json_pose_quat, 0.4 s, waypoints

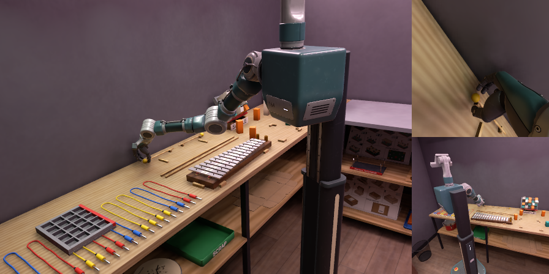R 419 -701 27, -27 -19 -94, 58 -81 0, 38, tips 15 20 124, 24 73 125, 6 73 125, -10 40 66, -22 39 60. Base. Camera 667 838 670, -33 -88 -34, -92 38 -6
{"arm": {"position": [0.419, -0.701, 0.027], "rotation": [0.050, 0.939, 0.301, -0.162], "gripper": 0.038, "thumb": [0.015, 0.020, 0.124], "index": [0.024, 0.073, 0.125], "middle": [0.006, 0.073, 0.125], "ring": [-0.010, 0.040, 0.066], "little": [-0.022, 0.039, 0.060]}, "base": [0.000, 0.000, 0.000]}

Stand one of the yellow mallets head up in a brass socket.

{"arm": {"position": [0.419, -0.701, 0.018], "thumb": [0.015, 0.021, 0.124]}}
